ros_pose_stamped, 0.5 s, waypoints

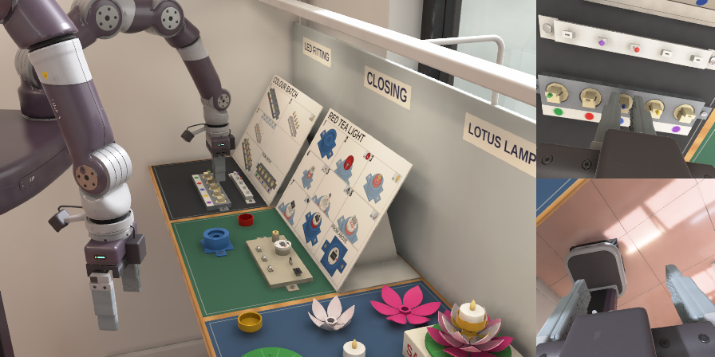R 368 -278 160, 1 -1 -100, 0 -100 1, 94. L 358 513 49, -1 0 -100, 40 -91 0, 16. Base. Camera 705 -1041 700, -12 91 -39, 99 13 -2
right_pose: {position: {x: 0.3675, y: -0.2782, z: 0.1605}, orientation: {x: 1.000, y: 0.001, z: 0.004, w: 0.003}}
right_gripper: {position: 0.0940}
left_pose: {position: {x: 0.3576, y: 0.5128, z: 0.0488}, orientation: {x: 0.978, y: 0.207, z: -0.005, w: 0.001}}
left_gripper: {position: 0.0156}
base: {forward: 0.0000, left: 0.0000, turn_left: 0.000}

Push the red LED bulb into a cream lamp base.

right_pose: {position: {x: 0.3677, y: -0.2783, z: 0.1603}, orientation: {x: 1.000, y: 0.001, z: 0.004, w: 0.002}}
left_pose: {position: {x: 0.4154, y: 0.5395, z: 0.0592}, orientation: {x: 0.978, y: 0.207, z: -0.004, w: -0.001}}
left_gripper: {position: 0.0236}
